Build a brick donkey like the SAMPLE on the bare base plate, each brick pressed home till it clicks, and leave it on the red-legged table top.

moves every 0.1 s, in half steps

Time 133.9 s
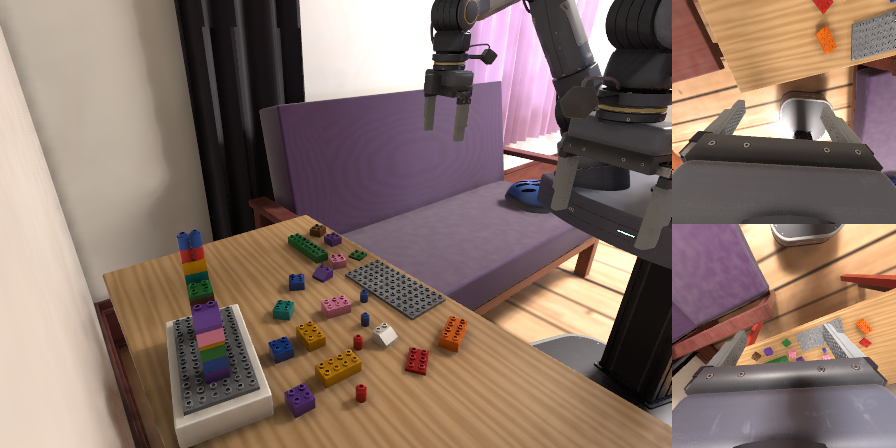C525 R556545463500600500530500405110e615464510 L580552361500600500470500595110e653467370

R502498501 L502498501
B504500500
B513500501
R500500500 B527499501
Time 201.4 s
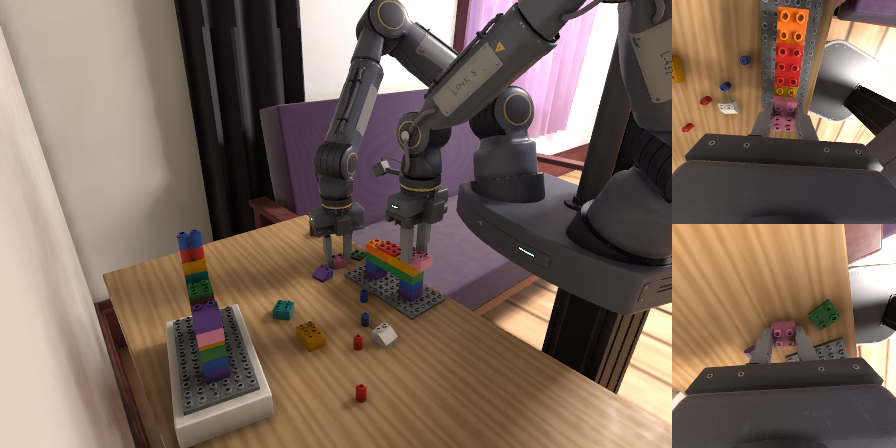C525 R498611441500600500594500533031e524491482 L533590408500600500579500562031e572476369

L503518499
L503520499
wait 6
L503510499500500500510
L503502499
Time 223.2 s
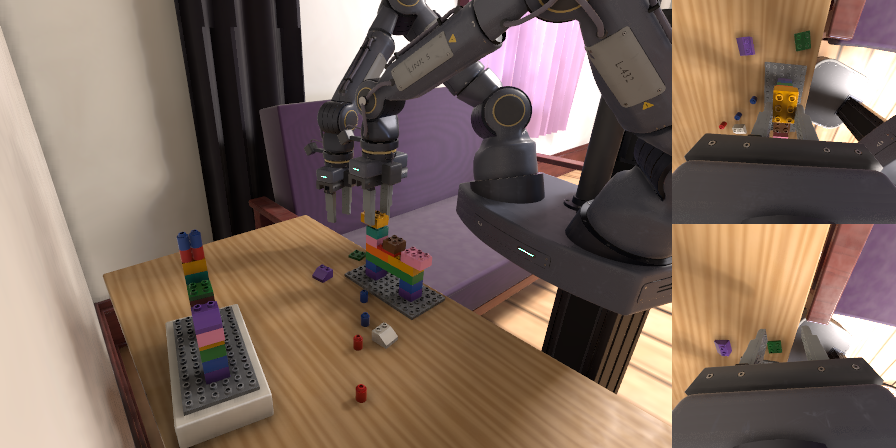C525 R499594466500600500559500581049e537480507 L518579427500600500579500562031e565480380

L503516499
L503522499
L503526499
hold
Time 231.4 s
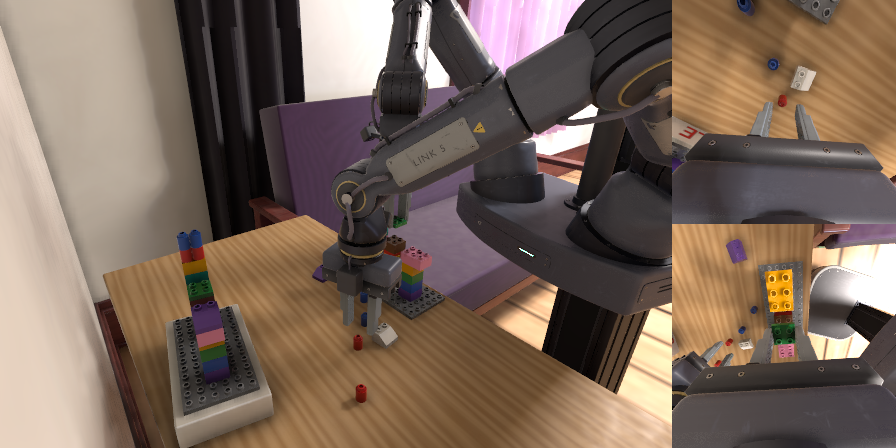C525 R525578418500600500578500562031e540473479 L506602375499600500585500447033e564499344

R502534501
R502516501
R502504501
hold
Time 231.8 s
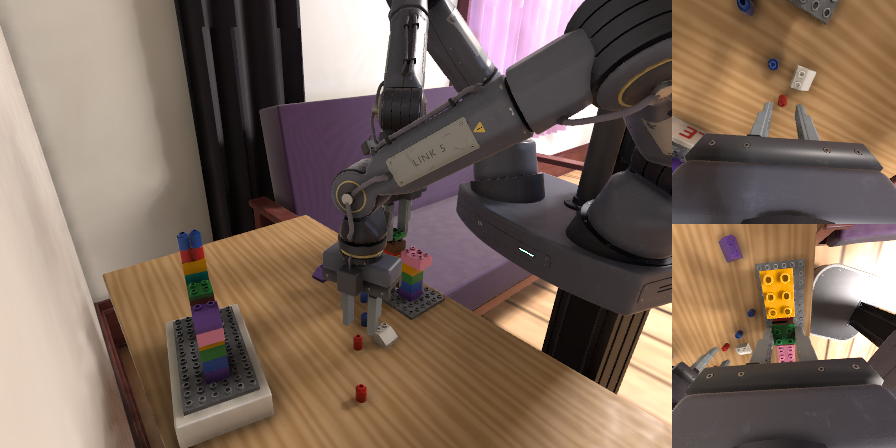C525 R525583418500600500579500562031e538474477 L507602375499600500585501447033e565499344

hold
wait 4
L498508499
R501502498 L497518498
R501506498 L497532498
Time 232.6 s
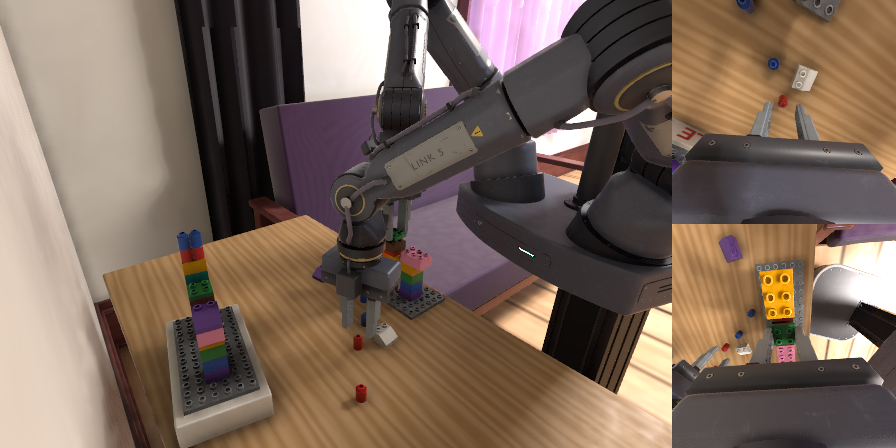C525 R525583418500600500579500562031e538475477 L506604375500600500585500447033e564501344

R503508499 L498538499
R502508501 L500534500
R502510501 L502520501500500500467
R502514501e488514497 L502508501
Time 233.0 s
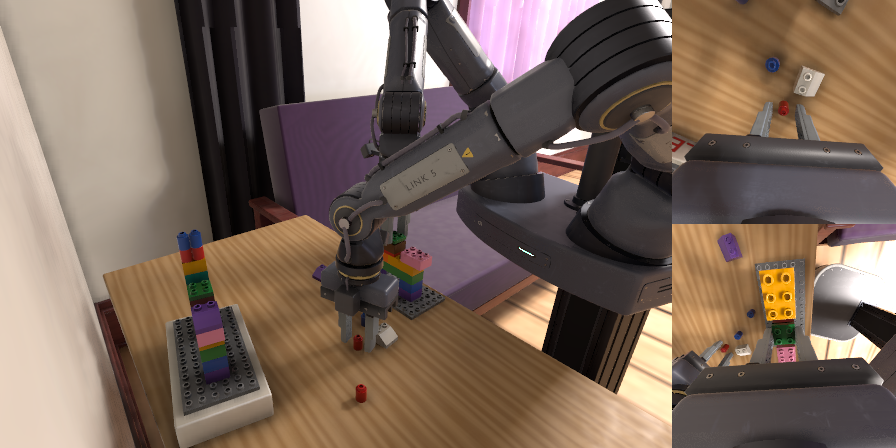C525 R525585418500600500579500562031e537475476 L506610374500600500585500447033e561504345

R502520501 L500504500
R502520501
R502520501
hold
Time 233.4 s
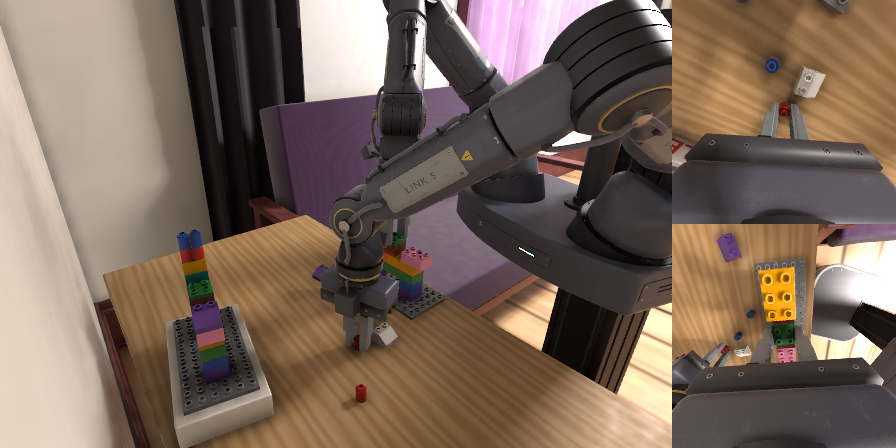C525 R525585418500600500579500562031e536476477 L506611374500600500585500447015e561505345

hold
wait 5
R502512501500500500510
R502504501
R503502502
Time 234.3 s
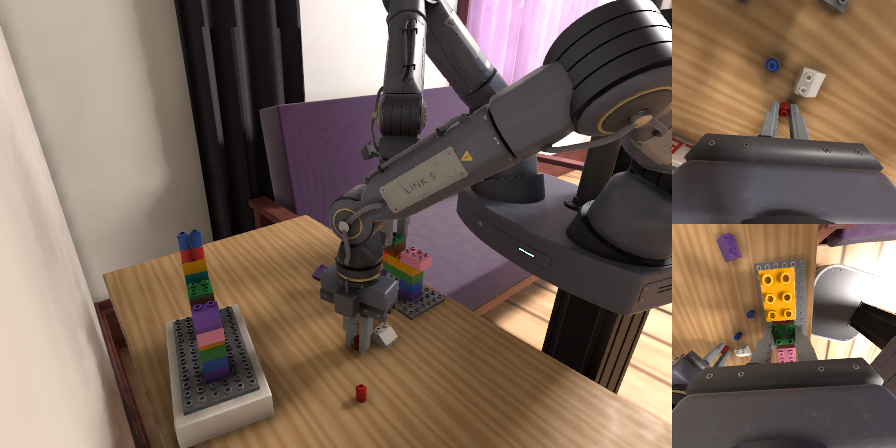C525 R525585418500600500579500562031e537476477 L506611374500600500585500447015e561505345

hold
hold
hold
hold
R500496500
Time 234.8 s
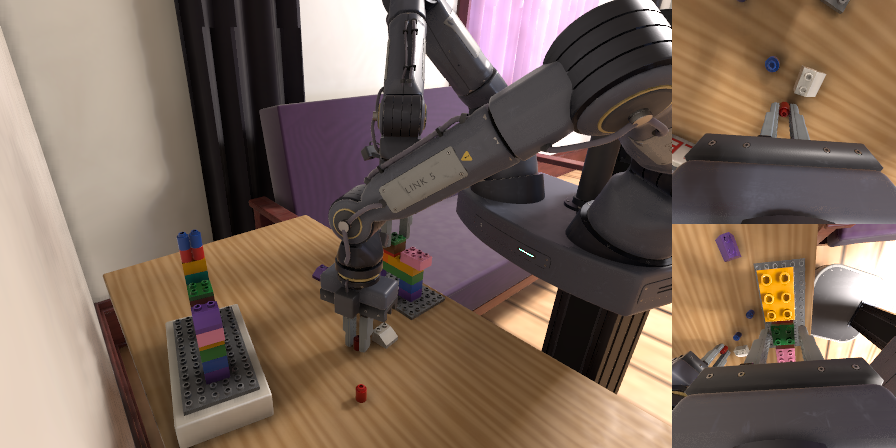C525 R526586418500600500579500562041e537476477 L506611374500600500585500447015e561505345

R500484500
R500468500500502500500
R497448501500510500500
R488434500500520500500
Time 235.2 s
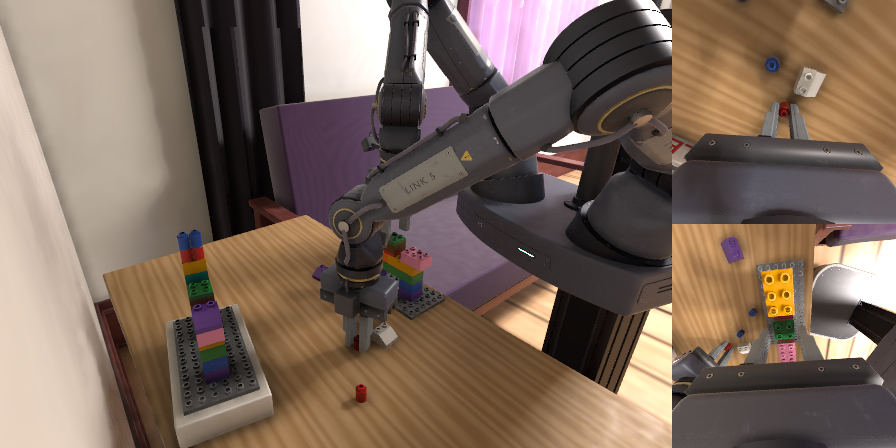C525 R525580418500600500580500560041e539474479 L506611374500600500585500447015e561505345

R471440495500528500500
R449460492500534500509
R426490487500544500500
R409514486500556500500
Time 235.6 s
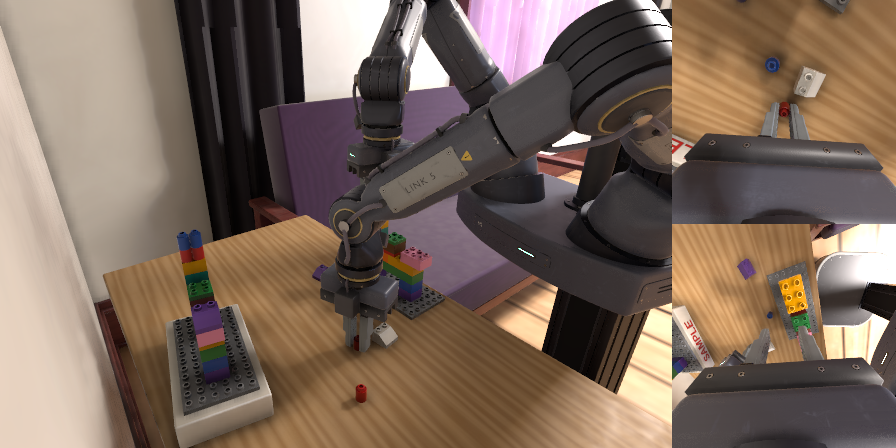C525 R515571416500600500592500538041e540473479 L506611374500600500585500447015e561505345

R400536493500566500500
R398546505500572500500 L502496501
R398552524499576502500 L502486501
R401552540499576502500 L502470504
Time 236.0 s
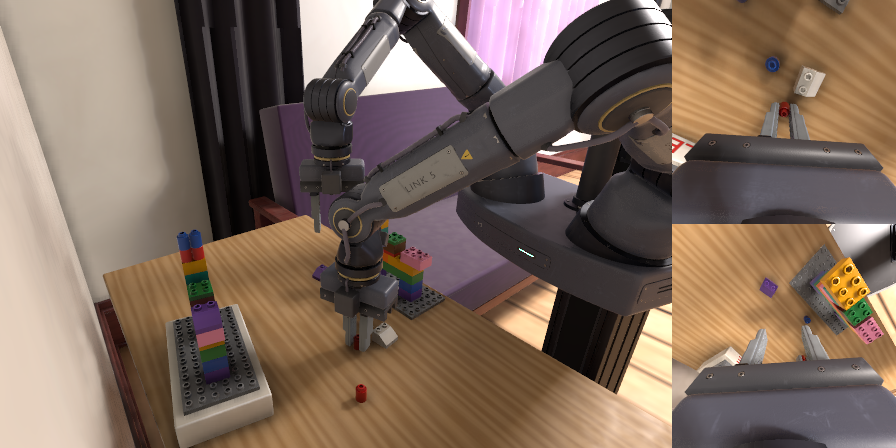C525 R494580417501600500599499488050e532482473 L506610374500600500585500447015e561504345

R403550555499574502500 L504446509500504500500
R410550564500570500500 L505426519500508500500
R422544563500556500500 L511410541500512500500
R437536556501540503500 L518404561498516499500
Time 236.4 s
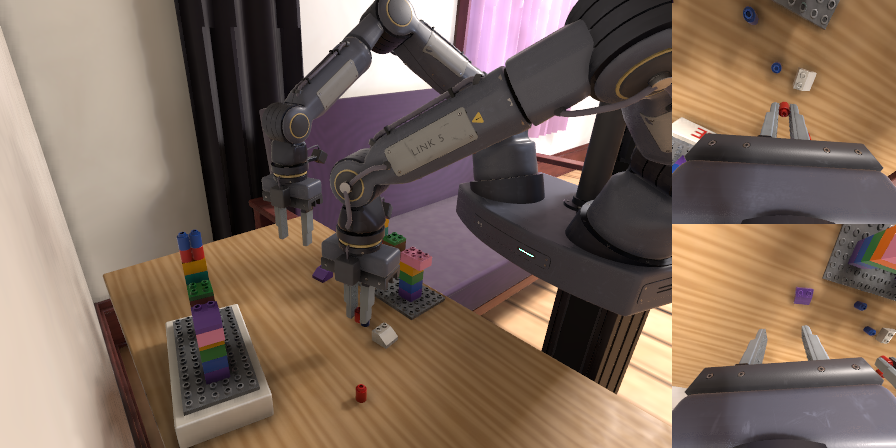C525 R475590428501600500582499443050e525491473 L506596378499600500582501443015e565496346

R457526542501526503500 L524406583498518499500
R472516528499516502500 L526416596500520500500
R488506514 L528428604501522498500e500474537
L528434607501522498500
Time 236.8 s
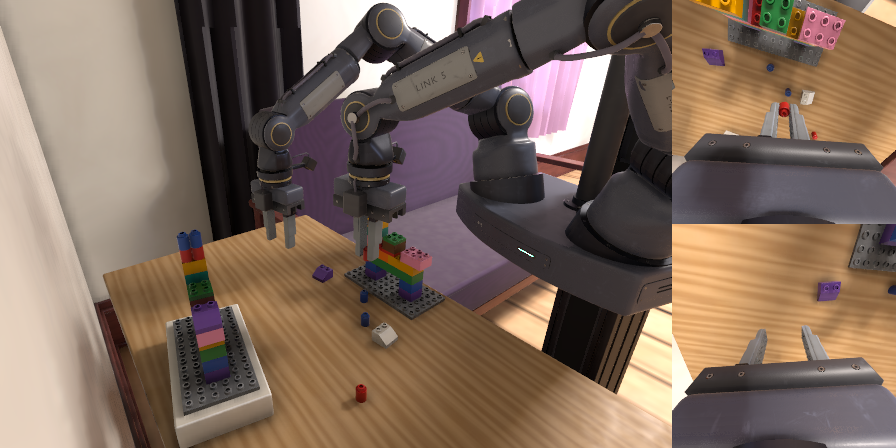C525 R468594435500600500574500433050e522495475 L511579397500600500573500432015e568487354

L530442608500520500500
L529452602500516500500
L523470587500512500500
L518490568501510498500
